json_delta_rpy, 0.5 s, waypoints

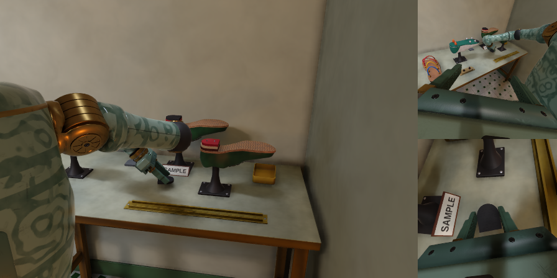R 372 -589 42, -35 -58 -73, -85 52 0, 48. L 405 95 346, 6 -94 -33, -100 -4 -7, 110. Base. Camera -555 -99 576, 75 -56 -34, -59 -81 2

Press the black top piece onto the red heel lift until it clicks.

{"right": {"position": {"x": -1.4, "y": 8.0, "z": 89.4}, "rotation": {"roll": 0.9, "pitch": 0.0, "yaw": 31.3}, "grip": 0.35}, "left": {"position": {"x": -0.3, "y": 0.1, "z": 0.1}}}
